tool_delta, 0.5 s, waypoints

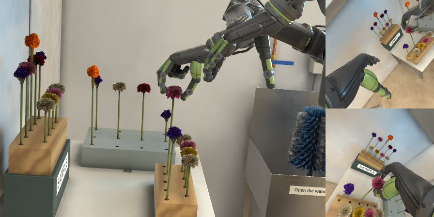R 52 305 1314, -26 97 2, -95 -26 16, 36, tips 15 21 124, 24 72 126, 6 71 125, -10 41 64, -21 39 58. L 168 204 1036, 0 100 0, 95 0 -31, 96, tips 15 12 123, 21 -106 124, 4 -106 125, -13 -107 122, -28 -104 102. Base. Camera 631, 2 26 97, 100 -8 0

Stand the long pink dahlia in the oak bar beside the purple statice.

R515491511500500500497t500501500i500499500m500500500r500500499l500500500 L501499500500500500500 B500500500
